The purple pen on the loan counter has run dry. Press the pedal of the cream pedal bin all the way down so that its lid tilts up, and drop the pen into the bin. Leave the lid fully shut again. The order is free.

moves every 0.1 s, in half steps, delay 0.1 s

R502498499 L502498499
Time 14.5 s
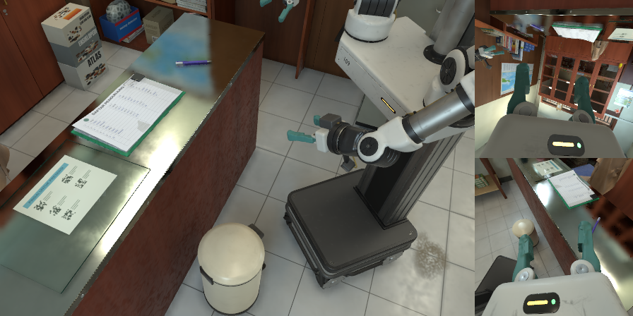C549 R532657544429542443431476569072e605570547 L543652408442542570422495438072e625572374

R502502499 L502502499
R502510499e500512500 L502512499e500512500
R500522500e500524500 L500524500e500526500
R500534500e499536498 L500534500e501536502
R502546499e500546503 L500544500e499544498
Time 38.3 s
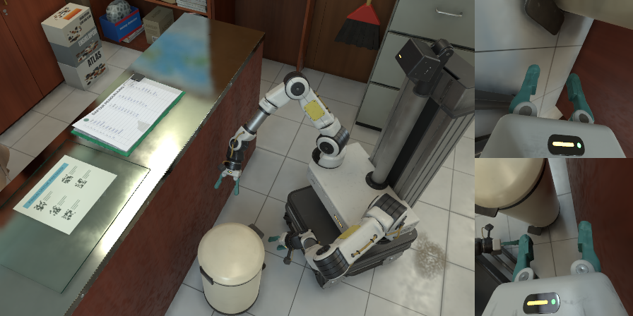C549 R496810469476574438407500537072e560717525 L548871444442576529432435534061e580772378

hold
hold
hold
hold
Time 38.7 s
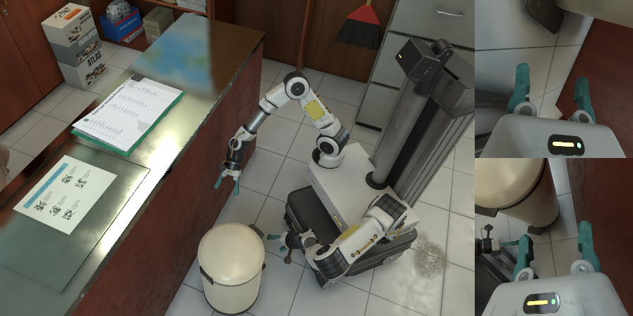C549 R496810469476575438407500537072e560717525 L548871444442576529432435534072e580772378

hold
hold
R502498499
hold
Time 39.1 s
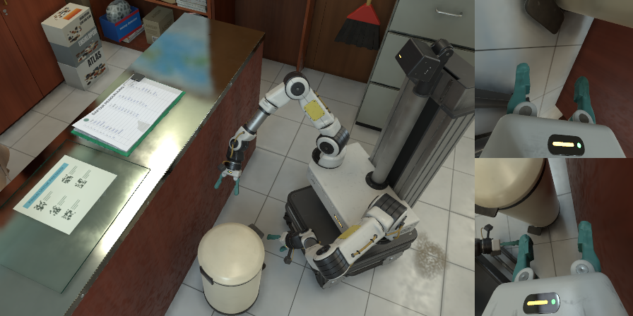C549 R496810469476575438407500537072e560717525 L548872444442576529432435534072e580772378

hold
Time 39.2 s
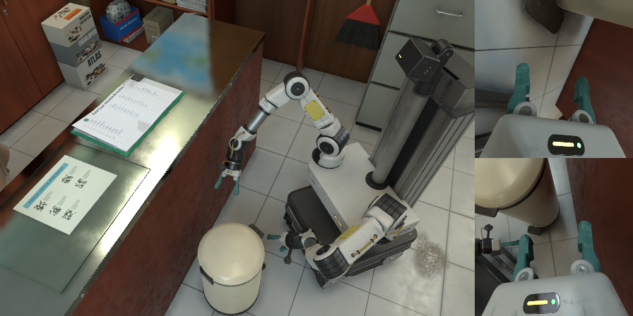C549 R496810469476575438407500537072e560717525 L548872444442576529432435534072e580772378

hold
hold
hold
hold
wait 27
done
